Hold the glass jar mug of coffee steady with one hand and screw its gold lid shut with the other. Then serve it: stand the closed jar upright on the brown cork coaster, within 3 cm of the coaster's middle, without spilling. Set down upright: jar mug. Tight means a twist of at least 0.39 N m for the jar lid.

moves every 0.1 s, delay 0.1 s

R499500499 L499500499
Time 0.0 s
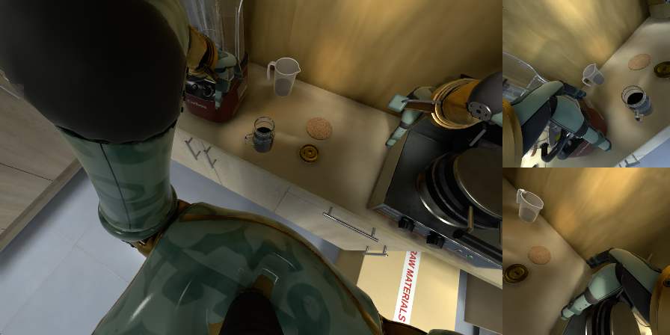C567 R572582309500600500547500588081t513490603i518589604m503590605e570524234 L485587337500600500453500412081t513510603i518411604m503411605e480518270

R497503500500498500500
R494508503500494500500
R490514506500490500500
R486521509500486500500
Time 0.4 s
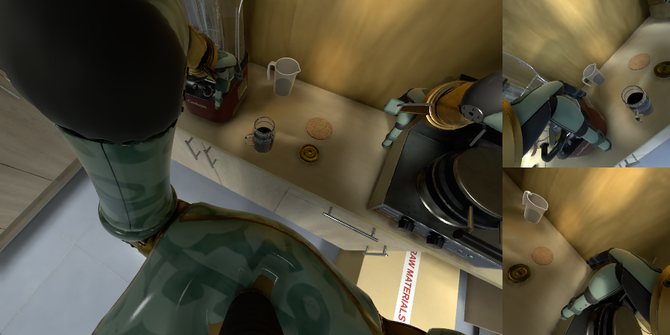C567 R570585311500600500540500592081t513490603i518589604m503590605e571526236 L485587337500600500453500412081t513510603i518411604m503411605e480518270

R484524511500483500500
R483525512501482500500
R483526513501482500500
R483526512500481500500
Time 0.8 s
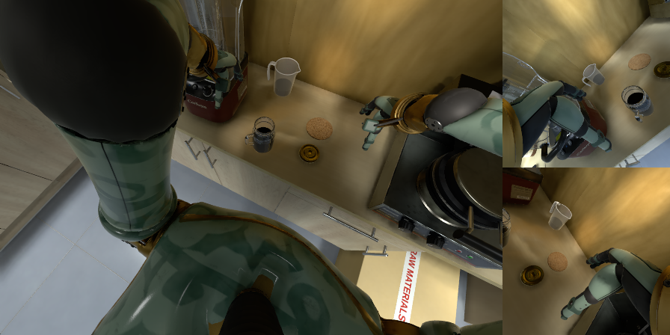C567 R564595316500600500517500599081t513490603i518589604m503590605e573530241 L485587337500600500453500412081t513510603i518411604m503411605e480518270

R483526512500481500500
R483527512501482500500
R484527511501482500500
R485527509500482501500
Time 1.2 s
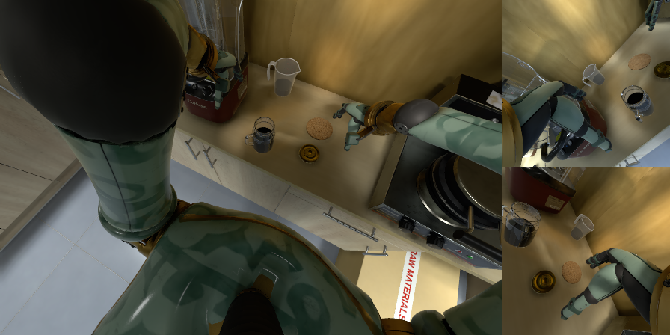C567 R556609323501600500485500599081t513490603i518589604m503590605e576542252 L485587337500600500453500412081t513510603i518411604m503411605e480518270

R487531508500482501500
R489536507501482500500
R491538505501482500500
R493538504500482500500
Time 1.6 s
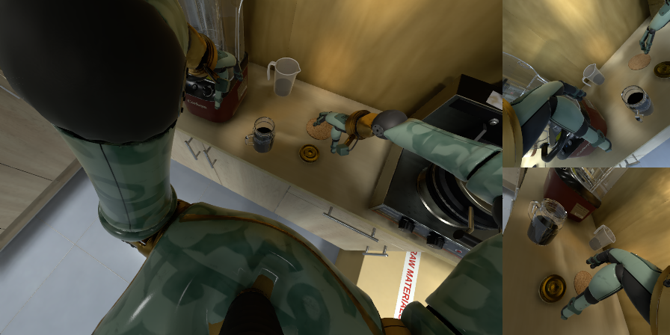C567 R551622326500600500461500592081t513490603i518589604m503590605e578554257 L485587337500600500453500412081t513510603i518411604m503411605e480518270

R496532502500485500500
R496523500501489500500
R497513499501494499500
R498505498
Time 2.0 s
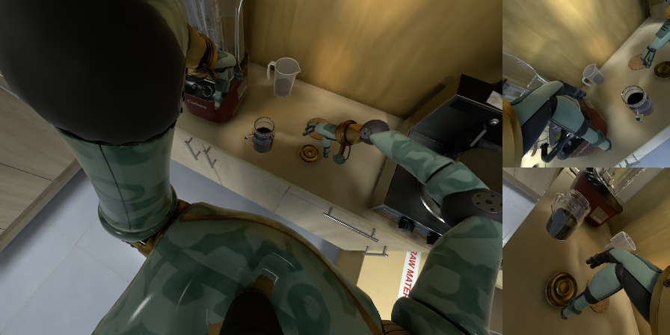C567 R549635328499600500444500583081t513490603i518589604m503590605e578570260 L484587337500600500453500412081t513510603i518411604m503411605e479518269

hold
R500499498500500500500
hold
hold
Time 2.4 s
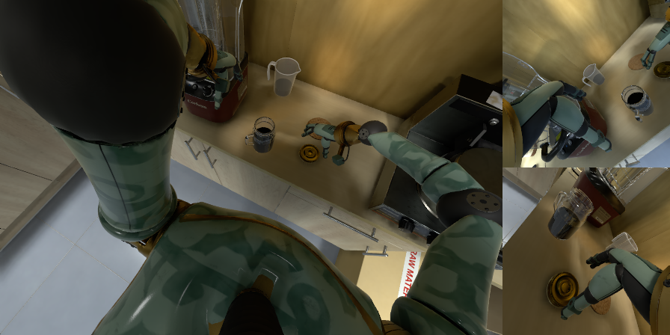C567 R550635328500600500443500582081t513490603i518589604m503590605e578571261 L485587337500600500453500412081t513510603i518411604m503411605e480518270

hold
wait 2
R498499497
R498499496
hold
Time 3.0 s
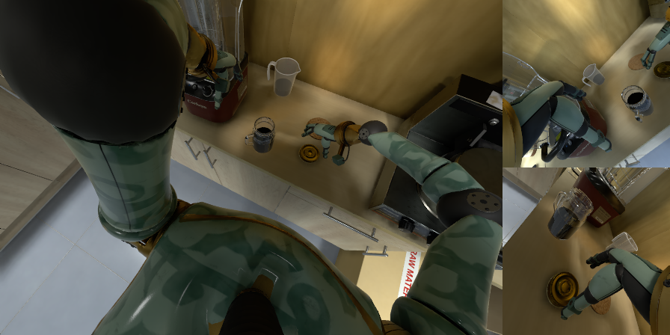C567 R549635327500600500443500582081t513490603i518589604m503590605e578571261 L485587337500600500453500412081t513510603i518411604m503411605e480518270

hold
hold
R500508498 L499512498500498496500
R500517499 L498525498500497492500
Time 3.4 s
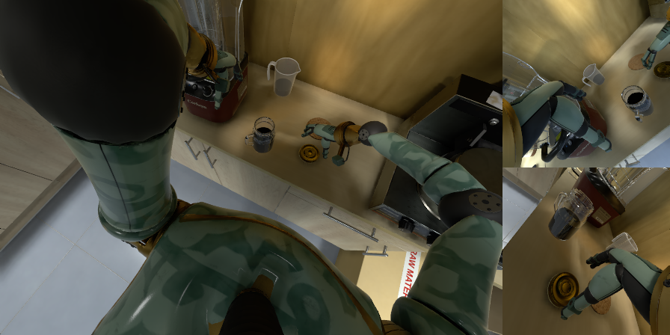C567 R549635327500600500443500582081t513490603i518589604m503590605e578570261 L485587337501600500453500412081t513510603i518411604m503411605e480518270

R499521500 L497537497498495489500e477502533
R499521499t500504501i500496501m500496500 L495547496497494487500e490512543
R499518499m500495500 L495551497498493486500e502524551
R500514499t500504501i500494501m500495500 L496550498499492486500
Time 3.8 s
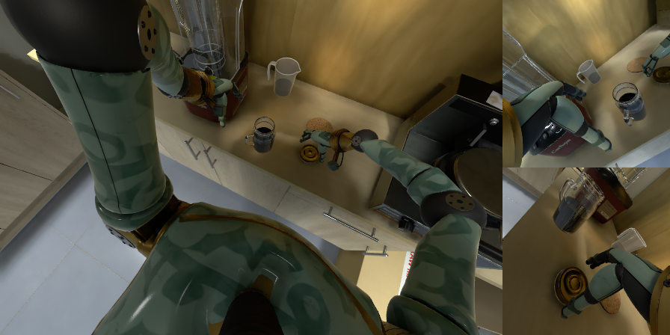C567 R550645328500600500443500582081t513493604i518586605m503586605e576578262 L484608336522597497462506408081t513510603i518411604m503411605e473522288

R500512498t500506500i500495500m500495500 L497543497500492486500
R499510497t500506500i500495500m500495500 L498535495500492485500
R499506496i500496500m500495500 L498523495499492484500
Rt500505500i500496500m500495500 L498513496498492484500
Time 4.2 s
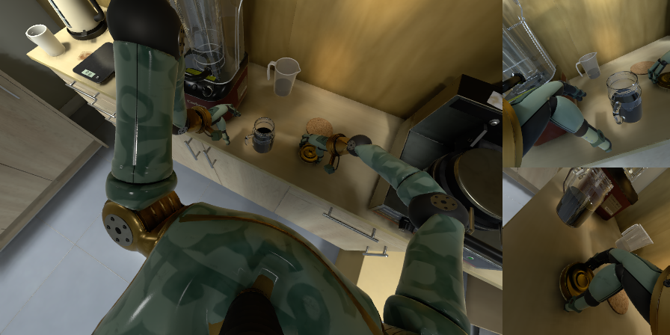C567 R550650327500600500443500582069t513499604i518579605m503580605e574581261 L483623334544590500476512404081t513510603i518411604m503410605e467536305

Rt500501500i500501500m500495500 L499510496498492484500
Ri500501500m500495500 L500510496498492484500
Rt500508501i500495501m500498500 L501510497498492483500
Rt501527499i500483500m500493500 L502510497498492483500
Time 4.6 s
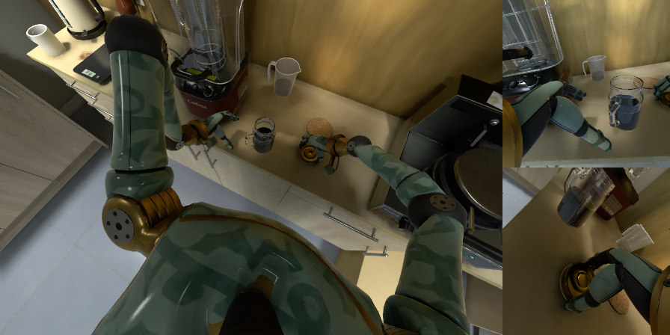C567 R550650327500600500443500582067t513499604i518580605m503577605e575581262 L484627334563578503490513401081t513510603i518411604m503410605e460544311

Rt502542493i499473498m500487499 L501510496498492483500
Rt503546490i499471497m500484498 L501510495498492483500
Rt503545489i499470496 L501511495498492484500
Rm501483498 L501511495498492484500
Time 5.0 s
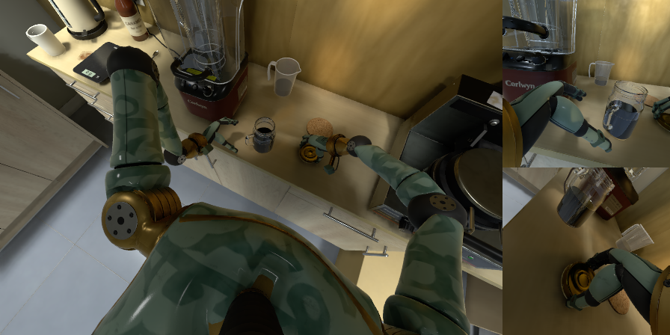C567 R550650327500600500443500582062t513503605i518577606m503577605e575581262 L485631333580559510505510401081t513510603i518411604m503410605e450557315

L502510496498492483500
L502510496498492484500
L501509496499493486500
L501508496499494488500
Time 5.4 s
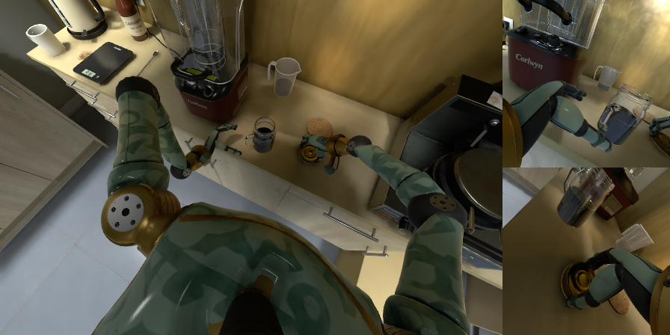C567 R550650327500600500443500582062t513503605i519577606m503577605e575581261 L486636332591536521521504402081t513510603i518411604m503411605e443574315

L501506496499496491500
L501503497499498495500
L501501498500499498500
hold
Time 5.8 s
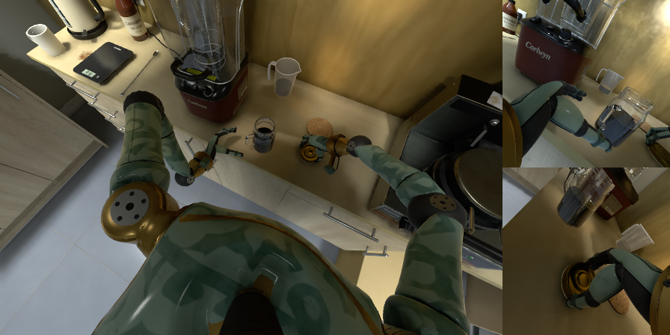C567 R550650327500600500443500582062t513503605i519577606m503577605e575581262 L486637332593528525526500403081t513510603i518411604m503411605e443579315

L500500499500500500500
hold
hold
L501499498
hold
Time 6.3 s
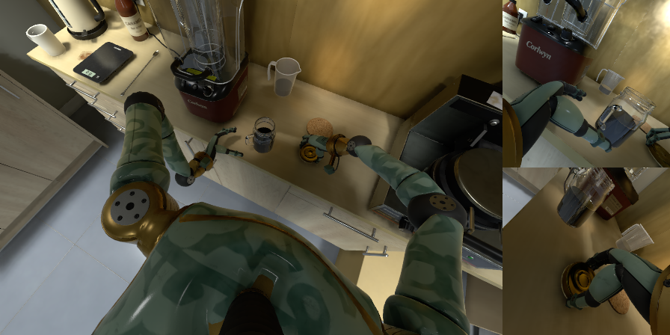C567 R550650327500600500443500582062t513503605i519577606m503577605e575581262 L486637332593528525526500403081t513510603i518411604m503411605e443579315

hold
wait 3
L501499497
hold
hold
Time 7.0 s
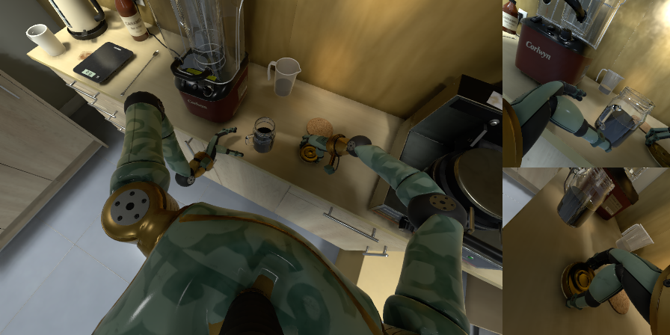C567 R550650327500600500443500582062t513503605i519577606m503577605e575581262 L486637331593528525526500403081t513510603i518411604m503411605e443579315

hold
R500491497500495500500 L511501501500499500500
R499482497500491500500 L522501504
R499473496500487500500 L529501506500499500500
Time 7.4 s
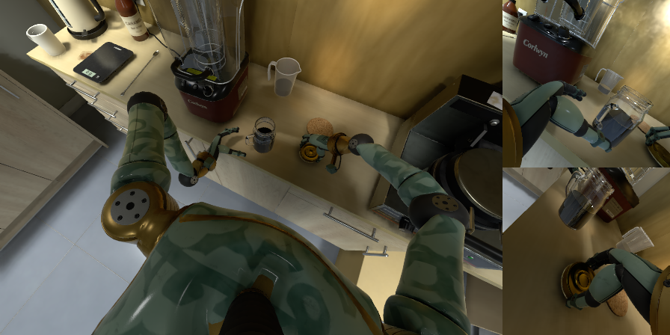C567 R550648327500600500439500579062t513503605i519577606m503577605e575581261 L490638332593527525526500404081t513510603i518411604m503410605e444579315

R499467495500483500500 L532502506500498500500
R498465493500482500500 L528502505
R497465491500482501500e499491501 L522501504t500496501i500504501m500504500
R496465488500481501500e499493501 L518501503m500505500
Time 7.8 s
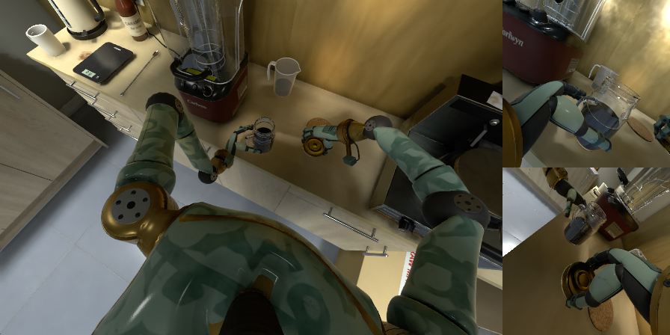C567 R549633326500600500421500562062t513503605i519577606m503577605e576576261 L502638335592527527528500404081t513510603i518411604m503411605e451581316

R495467486500481500500 L515501503t500496501i500506501m500505500
R494468484500481500500 L509500501t500494500i500505500m500505500
R494468482500482500500 Lt500494500i500505500m500505500
R494470482500482500500 Li500502500m500505500
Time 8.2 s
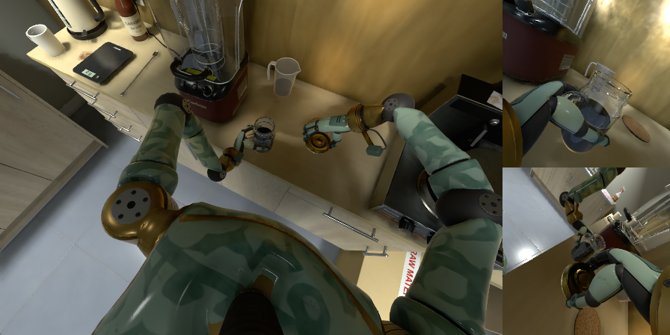C567 R547617320500600500406500533062t513503605i519577606m503577605e577568260 L507639337592527527528500404071t513502605i518419605m504418605e456582316

R495472483500483500500 Lt500495500i500498500m500505500
R496479486500488500500 Lt500492501i500505501m500502500
R497486490500492500500 Lt501475500i500517501m500508500
R498493494t504544489i498470496 Lt502460494i499528499m500514499
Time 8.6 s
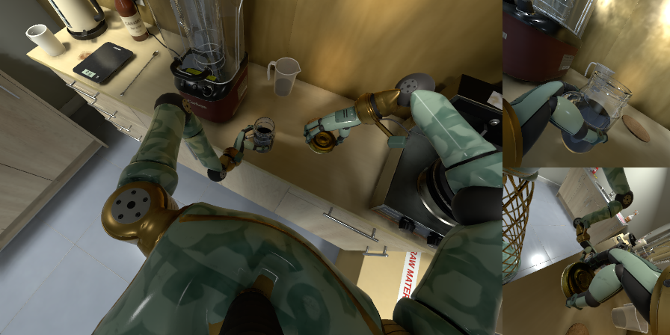C567 R545608315500600501401500515062t513503605i519577606m503577605e577564260 L507639337592527527528500404068t513500605i518420606m504420605e456582317

Lt503455491i499531498m500517499
R500501497499500500500 Lt503455490i499531497m500517498
hold
hold
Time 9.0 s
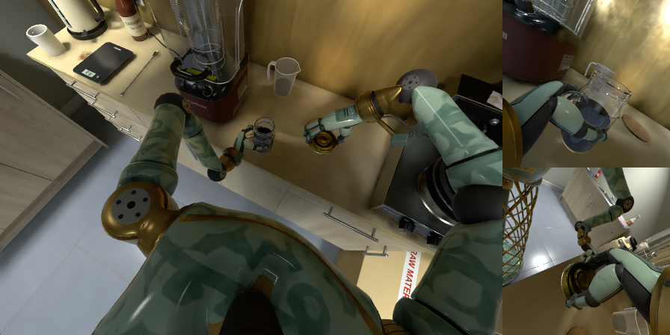C567 R545607314500600500401500513062t513503605i518577606m503577605e577563261 L507639337592527527528500404065t513498605i517421606m503420605e456582317

R500500498
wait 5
R500501497 L499500500
hold
hold
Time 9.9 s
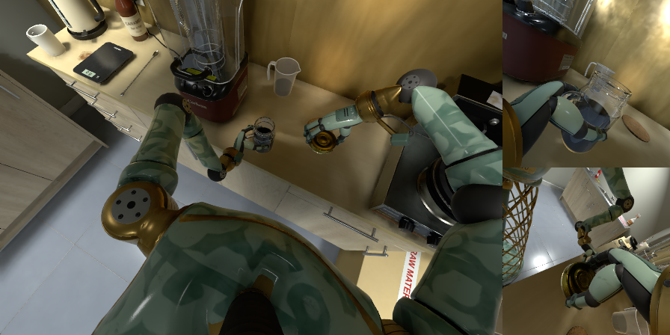C567 R545607315500600500401500513062t514503605i518577606m503577605e577564261 L507639337592527527528500404065t513498605i517421606m503421605e456582317

hold
L503493497
L508488494
L516489489500501500500
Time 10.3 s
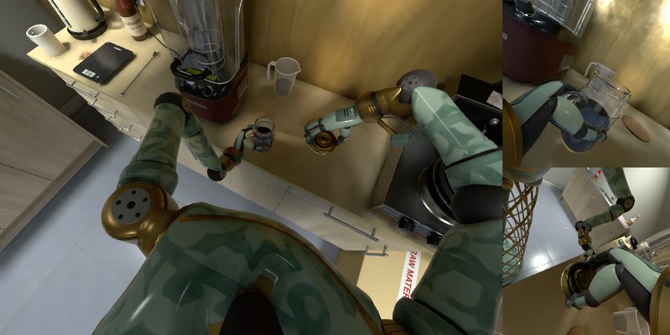C567 R545607314500600499401500513062t514503605i518577606m503577605e577564260 L508637336592528527528500404065t511498605i517421606m503420605e456580317

L523492483501504500500
L528494480501505500500
L530497479500505500500
L531499480500506500500
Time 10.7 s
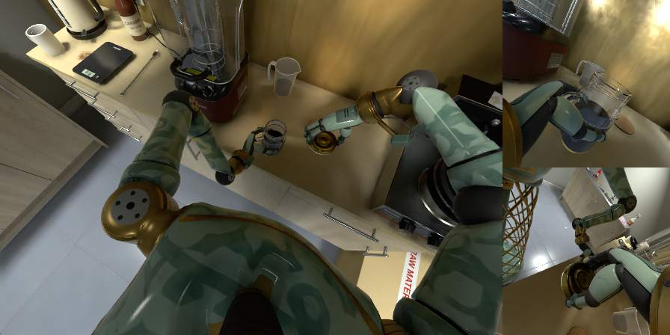C567 R545607314500600500401500513062t514503605i518577606m503577605e577563260 L517635330593528523524500403065t511498605i517421606m503420605e461581316

R499500498 L530499481500506500500
L529499480500506500500
Rt502544489m502483498 L529499480500506499500
L528499481500505499500t506456490
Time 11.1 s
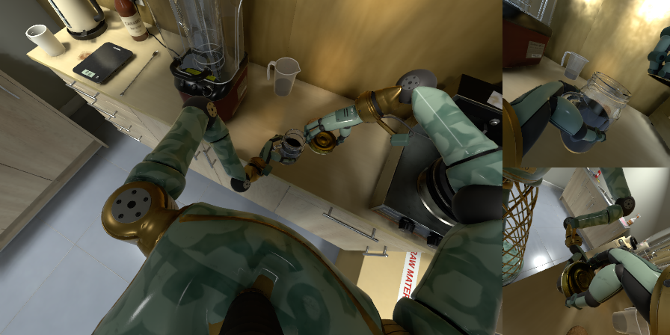C567 R544607314500600500401500513062t514503605i518577606m503577605e576563260 L530635322595528515516500401065t511498605i517421606m503420605e470583315

L526499482500505500500
L518502487
L510506492500502500500
L504508496
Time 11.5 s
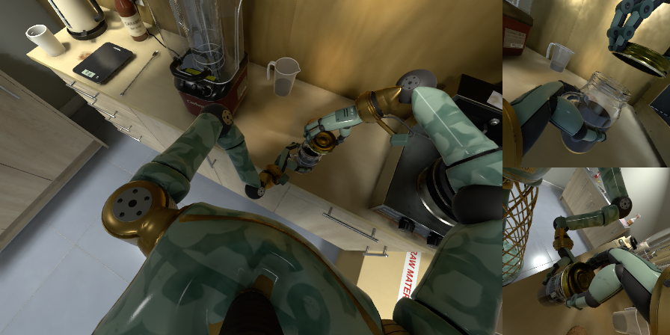C567 R544607314500600500401500513062t513503605i518577606m504577605e576563260 L541635315596528509510500400065t512498605i517421606m503420605e478585312

L500507498
L498504498
hold
L499500499
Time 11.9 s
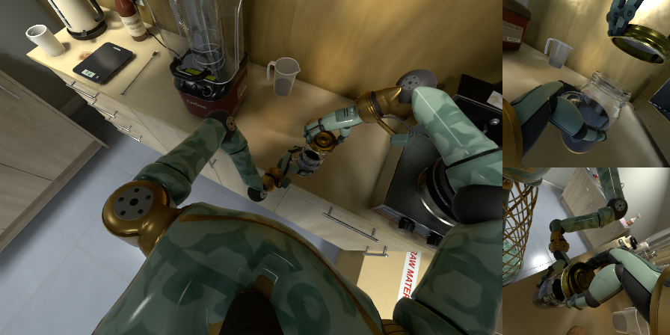C567 R544607314500600500401500513062t513503605i518577606m504577605e576563260 L543639314596527508508500400065t512498605i517421606m503421605e479588311

hold
hold
hold
hold
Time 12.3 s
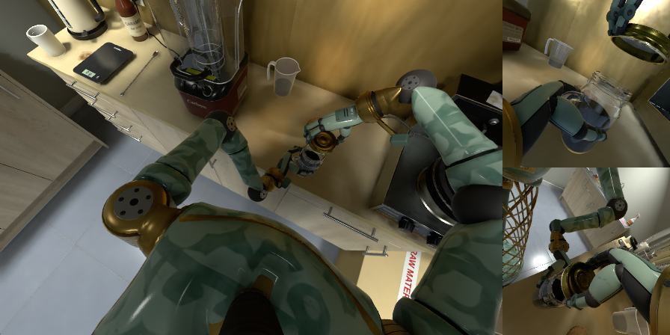C567 R545607315500600500401500513062t513503605i518577606m504577605e576564261 L543639314596527508508500400065t513498605i517421606m503421605e480588311

R498509498
R498518497
R498520497
R498519498
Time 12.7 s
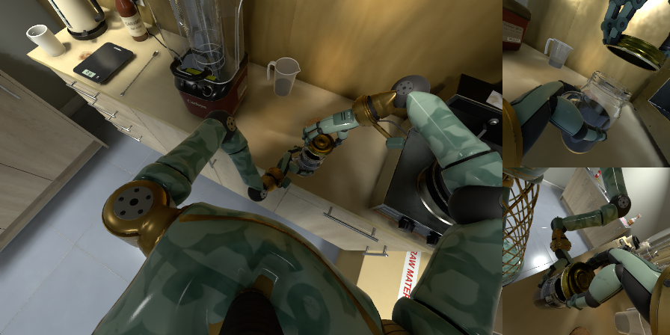C567 R544612314500600500401500513062t513503605i518577606m504577605e577567261 L543639315596527508508500400065t513498605i517421606m503421605e480588311

R499516498
R499513498
R498509498
R498507498
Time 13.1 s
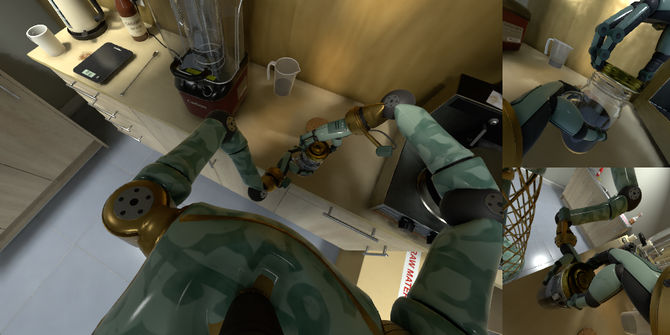C567 R544618314500600500401500513062t513503605i518577606m504577605e577569261 L543639315596528508508500400065t513498605i517421606m503421605e480588311

R499507498
R499507499
hold
Rt505544490i498470496
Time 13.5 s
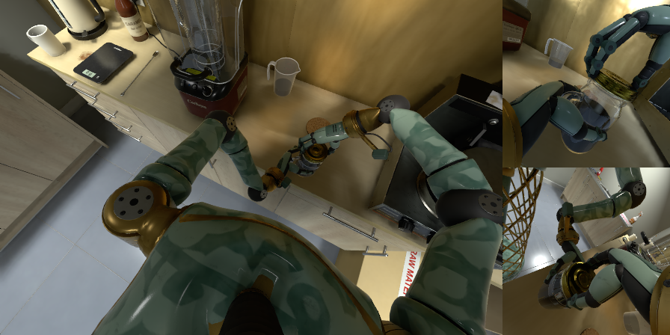C567 R544621314500600500401500513062t512503604i518577606m504577605e577571262 L543639315596528508508500400065t513498605i517421606m503421605e480588311

R499501498
hold
R498501498500503500500
R498501498500517500500e512501490
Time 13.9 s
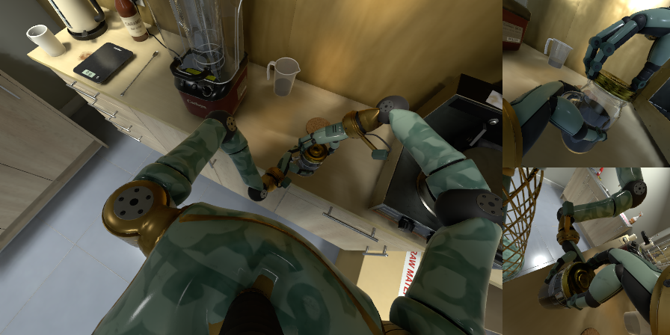C567 R544622314500600500401500513062t513503605i518577606m504577605e576571261 L543639315596528508508500400065t513498605i517421606m503421605e479588311

R498501498500533499500
R499501499500541499500
R498502499500544499500
R498502500500540500500
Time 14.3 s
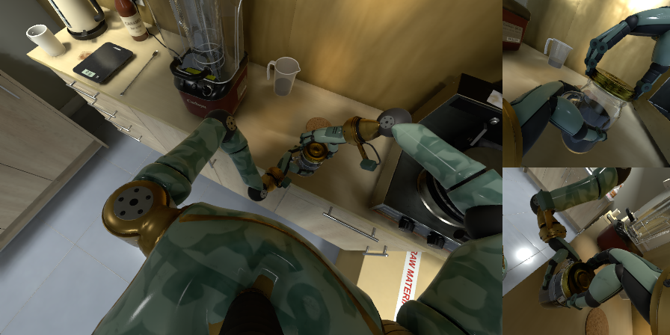C567 R544621315500600500415500552062t513503605i518577606m504577605e583566255 L543638315596528508508500400065t513498605i517421606m503421605e479588311

R498501500500532501500
R498501500500528500500e485469505
R499502500500526500500e484476506
R499502498499528500500e490489505
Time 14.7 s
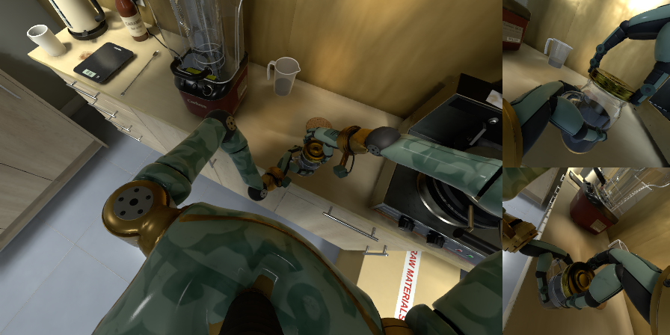C567 R544622315500600500456500590062t514502605i518577606m504577605e579550255 L543639315596528508508500400065t513498605i517421606m503421605e480588312

R499502498499533500500
R500502499500536500500
R500501499500541500500
R500502500500548500500t502545489
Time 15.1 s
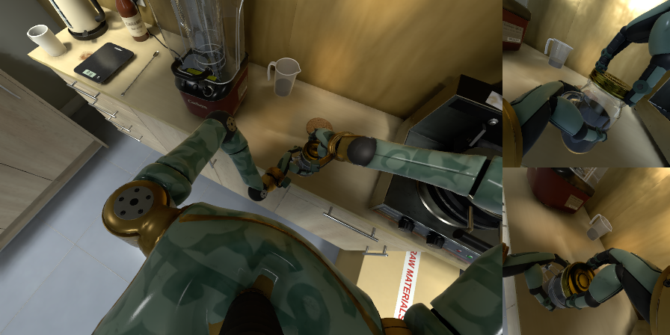C567 R544622315500600500497500600062t514502605i518577606m504577605e577550256 L543639315596527508508500400065t513498605i517421606m503421605e480588312

R500502500500553499500
R501502500500554499500
R501502499500554500500e468514521
R502502498500554500500
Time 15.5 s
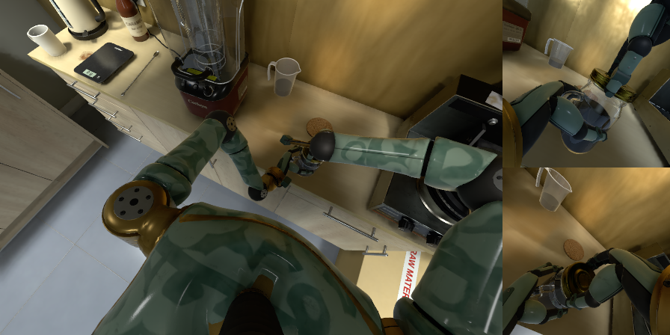C567 R545622316500600500567500574062t514502605i518576606m504577605e565551265 L544639315596527508508500400065t513498605i517421606m503421605e481588312

R502502498499551500500
R502502497499546500500
R501502497500533500500t501524499i499485500m500492500
R501502497500515500500t501500500i500500501m500499500
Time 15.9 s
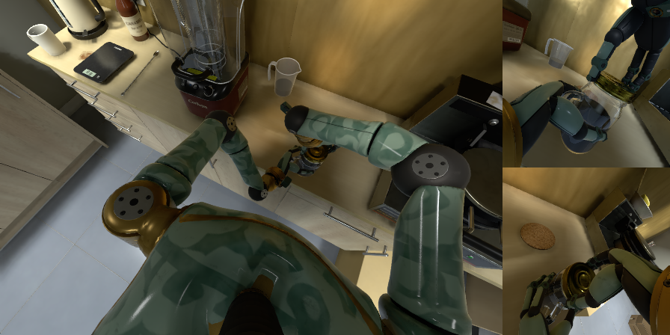C567 R545622316500600500600500507062t513502604i518576606m504577605e552557272 L544639315596527508508500400065t513498605i517421606m503421605e481588311

Rt501499500i500502500m500501500
Rt501498500i500503500m500503500
R501501497t501498500i500504500m500504500
Rt501493500i500507500m500508500
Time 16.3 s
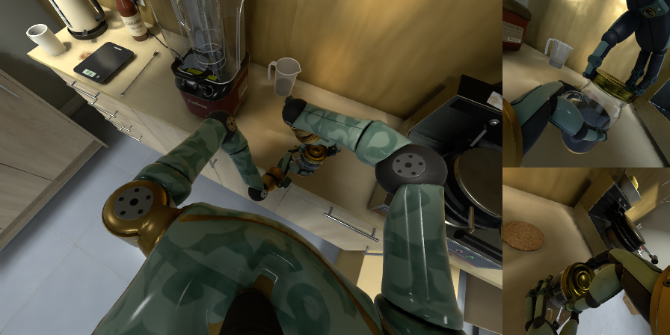C567 R545622315500600500600500494068t513498604i518579606m504578605e550559272 L544639315596527508508500400065t513498605i517421606m503421605e481588311

Rt500493500m500505500
Rt500497500i500501500
R499499498500492500500t500501500i500499500e506501499
R499500498500478500500
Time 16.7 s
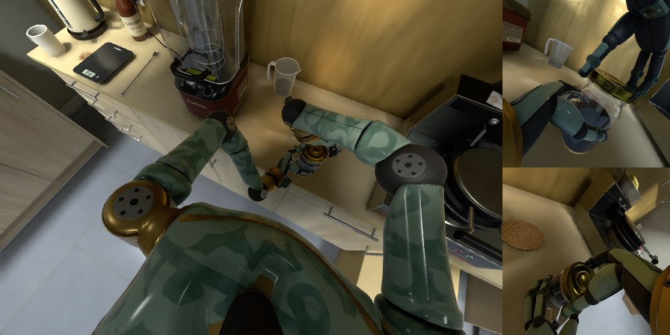C567 R544623315500600500600500496080t513492604i518585606m504584606e550559272 L543639315596527508508500400065t513498605i517421606m503421605e480588311

R500500498500465500500
R500500498500457500500i500501500e526486489
R500500498500454500500
R500500498500453500500
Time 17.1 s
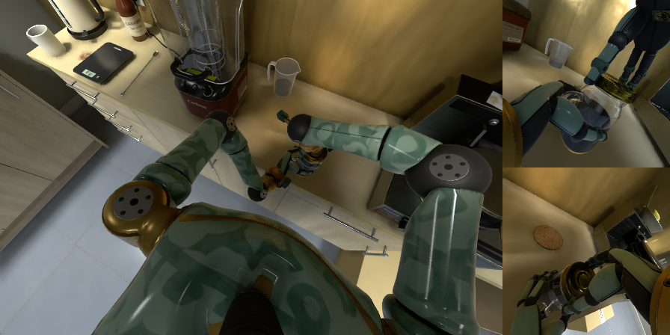C567 R544623315500600500591500541079t513493604i518584606m504584606e558554269 L543639315596527508508500400065t513498605i517421606m503421605e480588311

R500500498500453500500t499501501e532495482
R499500498500453500500
R499500498500453500500
R500500498500453500500
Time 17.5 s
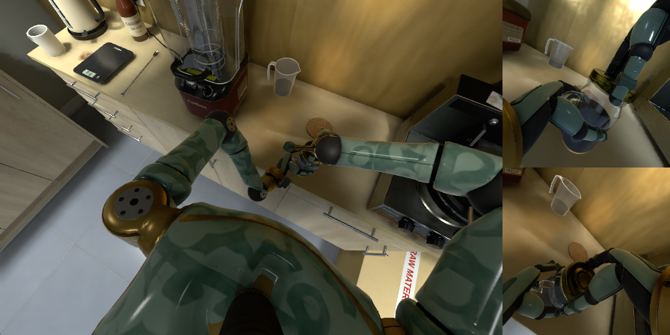C567 R544623315500600500540500592078t513494604i518585606m504584606e571550261 L543639315596527508508500400065t513498605i517421606m503421605e480588311

R500500498500459500500
R499500498500469500500
R498500498499476500500
R498500498499479500500
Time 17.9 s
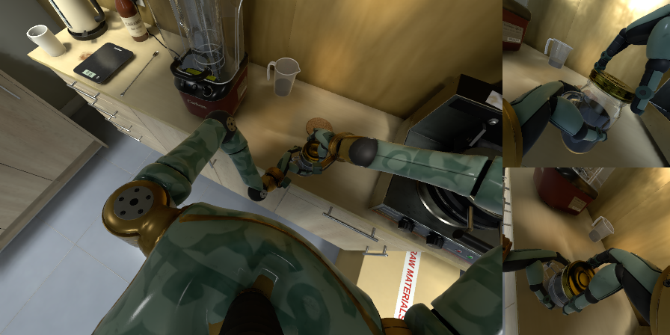C567 R544623315500600500480500598078t513494605i518585606m504584606e577549255 L543639315596528508508500400065t513498605i517421606m503421605e479588311

R498500500501479500500
R498500500501476500500
R498501497500472500500
R500501496500471500500
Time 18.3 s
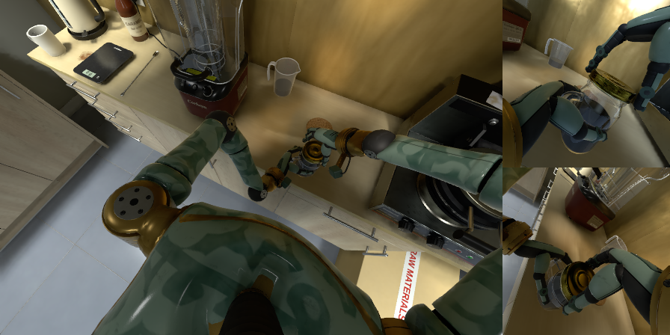C567 R544622315500600500445500583078t513494605i518585606m504584606e583556253 L543639315596527508508500400065t513498605i517421606m503421605e480588311

R500500497500470500500
R499500498500468500500
R497500498501476500500
R497500499501490500500
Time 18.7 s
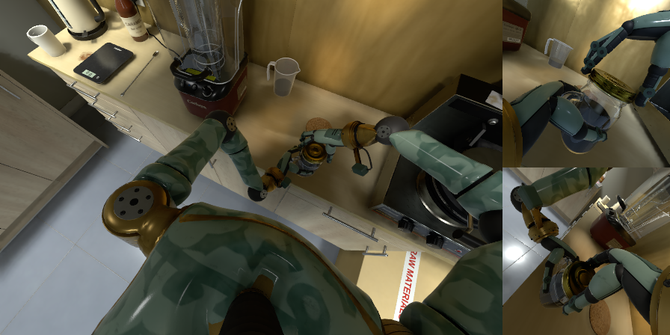C567 R544623314499600499414500551078t513494605i518585606m504584606e583567255 L543639315596528508508500400065t513498605i517421606m503421605e479588311

hold
Rt500501500m500499500
R499500498t500504500i500497500m500496500
Rt500504500
